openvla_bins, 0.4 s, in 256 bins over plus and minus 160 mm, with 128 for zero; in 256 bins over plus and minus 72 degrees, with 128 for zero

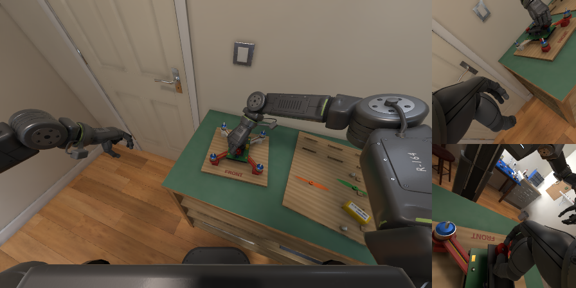R 88 30 587, 1 64 77, -75 51 -42, 10, tips 14 23 90, 15 55 91, 6 36 62, -8 34 55, -18 33 49. L -315 22 491, 0 64 77, -50 67 -56, 32, tips 13 -17 104, 20 -62 105, 5 -62 105, -8 -34 55, -18 -32 50. Base. Head 0 50. Camera 562, 0 -64 -77

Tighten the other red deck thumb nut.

130 127 128 129 177 185 0 129 135 125 129 122 124 128 128 125 128 128 126 129 129 126 128 128 128 128 128 128 103 128 128 128 128 128 128 128 128 128 128 128 128 128 128 128 128 128 128 128 128
